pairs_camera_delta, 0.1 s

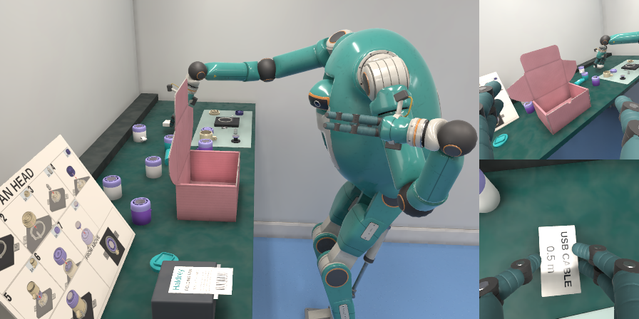R -263 -158 1766, -45 76 48, 16 -46 88, 37, tips 0 -29 145, 12 23 147, -12 29 147. L 236 -85 989, -81 -18 55, 56 -3 82, 126, tips 0 75 145, 12 -74 147, -12 -74 147. Base. Camera 607, 2 -92 -39

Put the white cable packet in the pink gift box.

R: position x=+11 y=-45 z=-32 rotation rx=+0.0 ry=-0.9 rz=-0.4 grip=-15 thumb thumb_x=+0 thumb_y=+5 thumb_z=-1 index index_x=+0 index_y=-8 index_z=-2 middle middle_x=+0 middle_y=-4 middle_z=-1 | L: position x=+0 y=+0 z=+0 | base forward=+0 left=+0 turn_left=+0.0
